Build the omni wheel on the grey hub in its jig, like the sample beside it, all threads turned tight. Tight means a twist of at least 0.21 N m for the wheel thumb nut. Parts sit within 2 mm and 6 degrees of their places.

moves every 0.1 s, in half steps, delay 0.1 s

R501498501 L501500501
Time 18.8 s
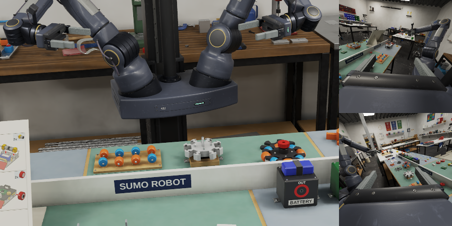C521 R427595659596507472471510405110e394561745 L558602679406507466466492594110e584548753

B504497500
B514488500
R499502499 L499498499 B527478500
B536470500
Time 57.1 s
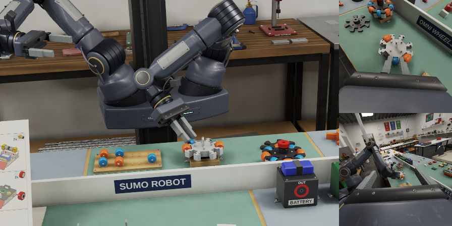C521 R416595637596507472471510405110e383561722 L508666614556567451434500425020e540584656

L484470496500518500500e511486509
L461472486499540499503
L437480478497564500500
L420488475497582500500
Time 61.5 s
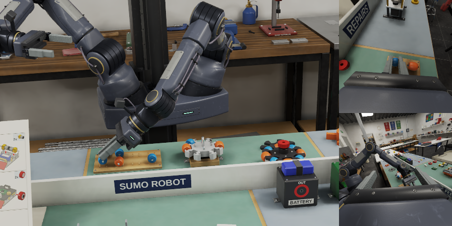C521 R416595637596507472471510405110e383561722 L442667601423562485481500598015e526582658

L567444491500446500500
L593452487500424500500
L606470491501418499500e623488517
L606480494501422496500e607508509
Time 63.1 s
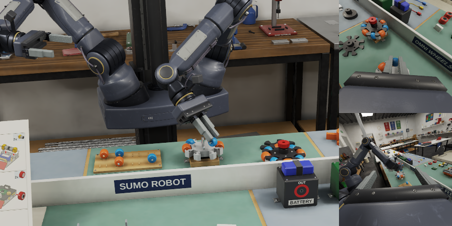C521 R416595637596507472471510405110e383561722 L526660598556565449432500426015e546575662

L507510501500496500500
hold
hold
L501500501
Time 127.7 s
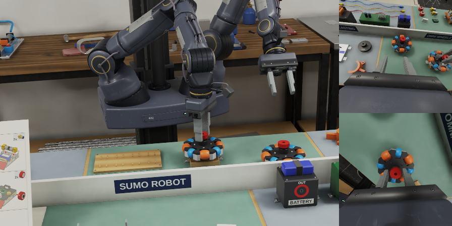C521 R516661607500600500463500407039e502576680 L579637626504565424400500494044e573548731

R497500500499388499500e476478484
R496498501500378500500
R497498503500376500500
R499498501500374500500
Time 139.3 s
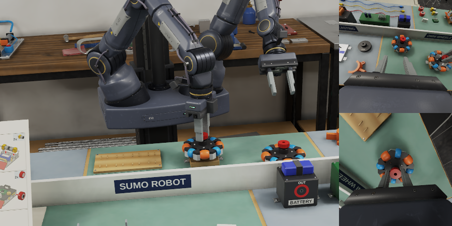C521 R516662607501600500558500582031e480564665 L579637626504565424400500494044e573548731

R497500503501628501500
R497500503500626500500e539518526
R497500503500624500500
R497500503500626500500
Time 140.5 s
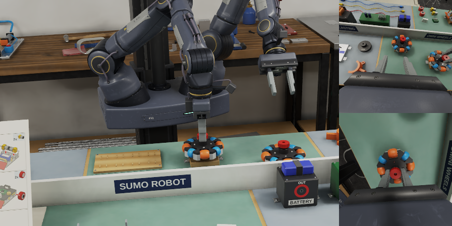C521 R516662607501600500477500403031e502577680 L579637626504565424400500494044e573548731

R497498503499544501500
hold
R497498500500502500500
hold
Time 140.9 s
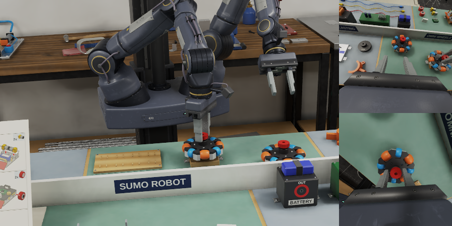C521 R516662607500600500452500412039e504578681 L579637627504565424400500494044e573548731

hold
R499498501500500500500
hold
hold
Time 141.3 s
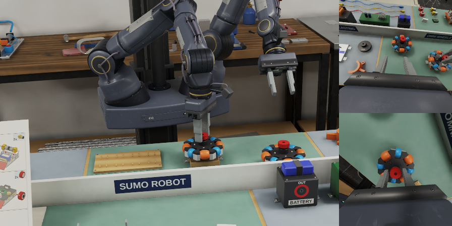C521 R516662607500600500452500412039e503578680 L579637626504565424400500494044e573548731

hold
hold
R497500500500472500500
R497500500500442500500
R499498501500410500500e483482489
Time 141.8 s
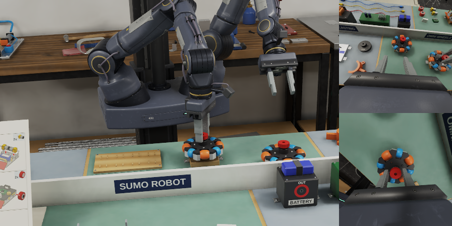C521 R516662607500600500469500405039e502577679 L579637626504565424400500494044e573548731

R497498503500388500500
R497498503500376500500
R497498500500374500500e469476480
R499498501500376500500
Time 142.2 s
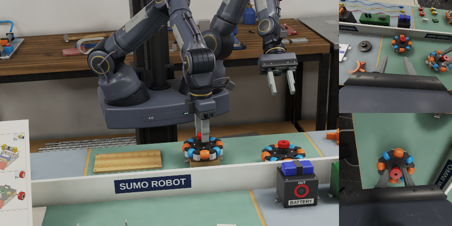C521 R516662607500600500550500413039e497572676 L579637626504565424400500494044e573548731

R499498501500376500500
R497498503501372499500e468480479
R496498501501374499500
R497498500500376500500
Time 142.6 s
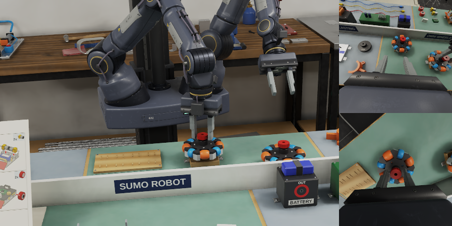C521 R516662607500600500599500484039e490567672 L579637626504565424400500494044e573548731

R499498501500374500500
R499500501500374500500
R499498501499374499500e468492476
R499498501500374500500
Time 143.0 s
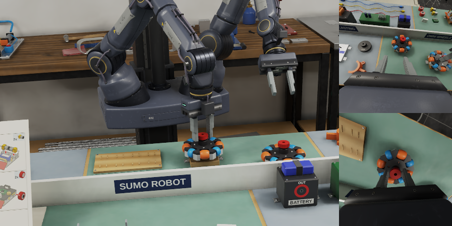C521 R516662607500600500582500558039e484565668 L579637626504565424400500494044e573548731

R497498503500372500500
R496498501500376500500
R496498501500376500500e469498474
R499500501500374500500
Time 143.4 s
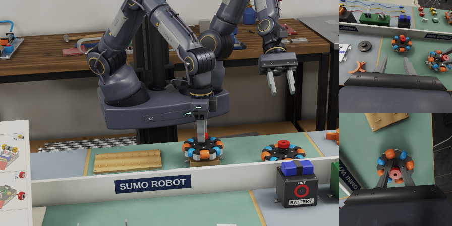C521 R516662607500600500494500600039e475563661 L579637626504565424400500494044e573548731

R499500501500376500500
R499498501500376500500
R499498501500376500500e470504476
R499498501501374499500
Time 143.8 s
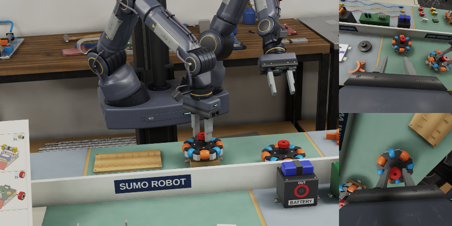C521 R516662607500600500418500558039e469564656 L579637626504565424400500494044e573548731

R499498501501380499495
R497498500500396500500
R497498503499420499495
R497500503499456499495
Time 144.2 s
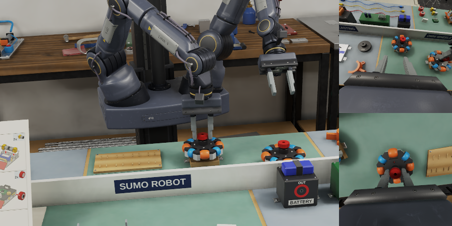C521 R516662607500600500401500489034e463565651 L579637626504565424400500494044e573548731

hold
R499500501500498500495
hold
R499500501500500500495
R499500501500500500504
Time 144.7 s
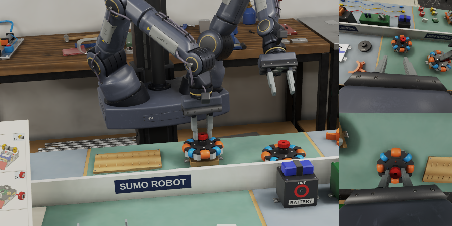C521 R516662607500600500402500481031e463566651 L579637626504565424400500494044e573548731

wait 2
R499500501500528500500e511498509
R499500501500558500500
R499500501500590500500
R497500503500612500500
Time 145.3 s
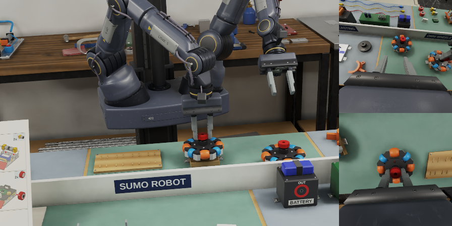C521 R516662607500600500400500507031e465565653 L579637626504565424400500494044e573548731

R496500501500624500500e534494526
R496500501500622500500
R496500501500624500500
R496500501500624500500
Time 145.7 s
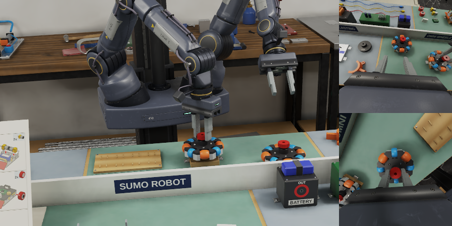C521 R516662607500600500440500580031e472563659 L579637626504565424400500494044e573548731

R497500503500626500500
R497500503501624501500e541504527
R497500503501624501500
R497500503501620501500
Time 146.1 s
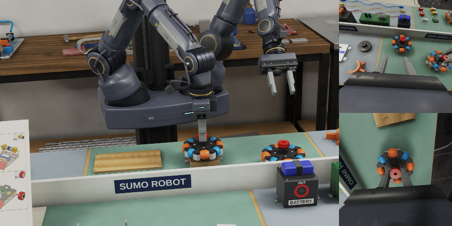C521 R516662607501600500526500597031e479564664 L579637626504565424400500494044e573548731

R497500503500602500500
R497500503500580500500
R497500503500566500500
R497500503501560501500
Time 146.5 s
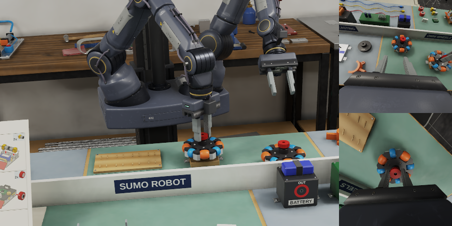C521 R516662607501600500581500559031e483565667 L579637626504565424400500494044e573548731

R497500503501556501500e523510514
R497500503500554500500
R497500503500554500500
R497500503500556500500
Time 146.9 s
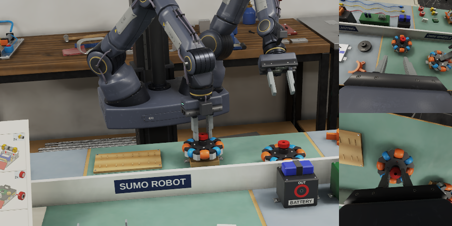C521 R516662607500600500596500527031e486566670 L579637626504565424400500494044e573548731

R497500503500556500500
R497500503500556500500
R497500503500556500500
R497500503500556500500
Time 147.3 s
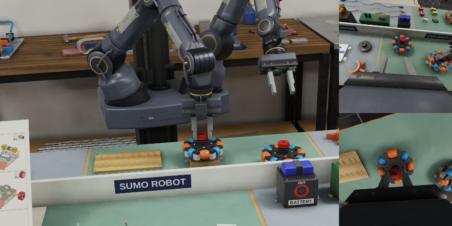C521 R516662607500600500598500483031e490567672 L579637626504565424400500494044e573548731

R497500503500556500500
R497500503503556500500e521516510
R497500503501556501500
R497500503500556500500
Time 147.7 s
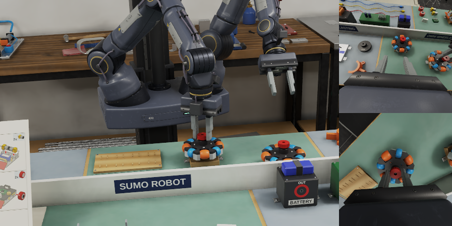C521 R516662607500600500584500445031e494570675 L579637626504565424400500494044e573548731

R497500503500554500500
R497500503500554500500
R497500503500544500500
R497498500500482500500
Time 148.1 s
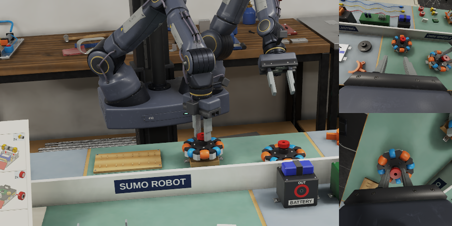C521 R516662607500600500561500421031e496571676 L579637626504565424400500494044e573548731

hold
hold
hold
hold
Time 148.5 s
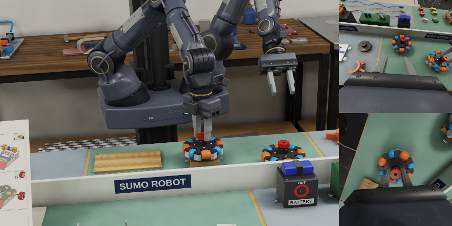C521 R516662607500600500567500426031e495570675 L579637626504565424400500494044e573548731

R496498501500516500500
R496498501500532500500
R496498501500542500500
R496498501500544500500
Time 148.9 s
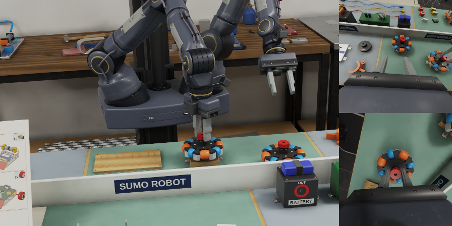C521 R516662607501600500556500417031e495571676 L579637626504565424400500494044e573548731

R496498501500544500500
R497498503500540500500e515514510
R497498503500526500500
hold
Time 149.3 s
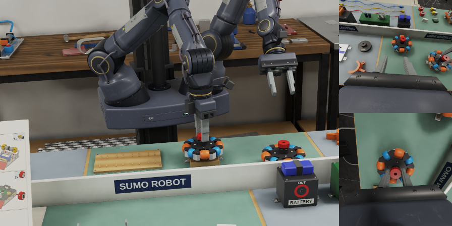C521 R516662607501600500532500405031e498572677 L579637626504565424400500494044e573548731

hold
hold
R497498503500502500511
hold
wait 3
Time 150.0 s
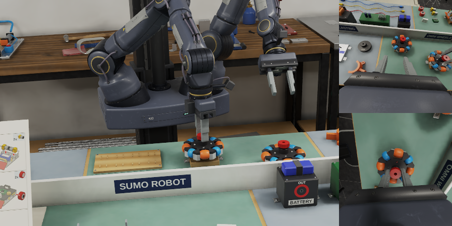C521 R516662607501600500530500404041e498573678 L579637626504565424400500494044e573548731

hold
R500488500
R497468500
R500450506499500499500
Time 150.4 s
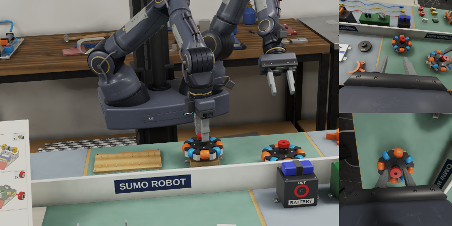C521 R516659607501600500529500404042e498572678 L579637626504565424400500494044e573548731

R501442516496500496500
R510440535490500487503
R518442564483500477500
R526444586478500472500
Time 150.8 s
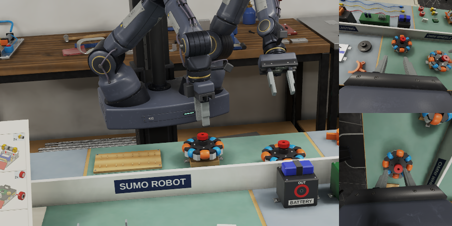C521 R519647614510599493529491405042e492562689 L579637626504565424400500494044e573548731

R528454594475500469500e445438616
R528466591478500469500e444450606
R522478582482500473500
R518486567486500480500
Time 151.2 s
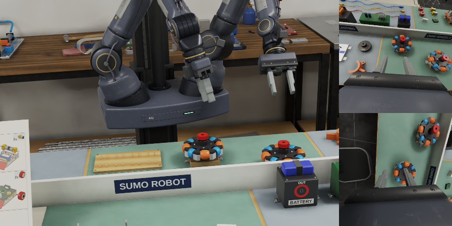C521 R524640632530593478524470408045e480551711 L579637627504565424400500494044e573548731

R512490550492500489500
R507494530496500496500e477490520
R501498516499500499500e484494504
Re493498499
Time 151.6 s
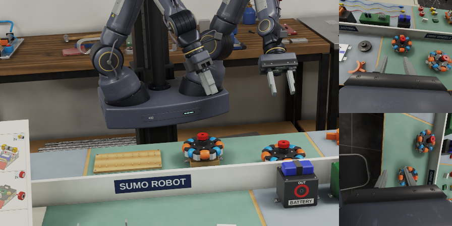C521 R527639639535590473523464409045e475549716 L579637626504565424400500494044e573548731

hold
R497498500
hold
hold
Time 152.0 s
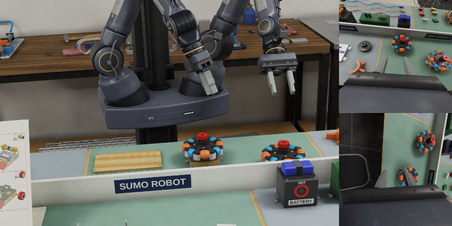C521 R527639639535590474523465409045e475549716 L579637626504565424400500494044e573548731

R496498501
hold
hold
hold
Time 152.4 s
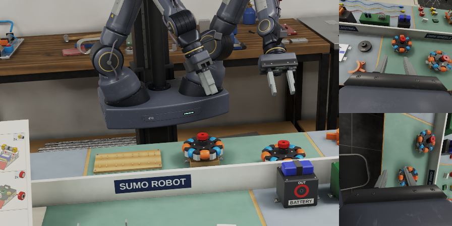C521 R526639639535590474523465409045e475549716 L579637626504565424400500494044e573548731

hold
hold
hold
hold
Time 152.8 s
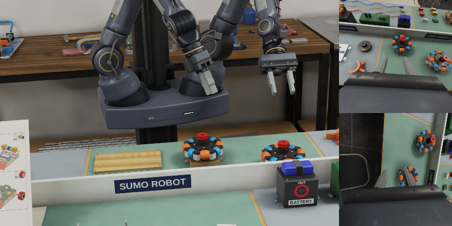C521 R526639639535590474523465409045e475549716 L579637626504565424400500494044e573548731

done
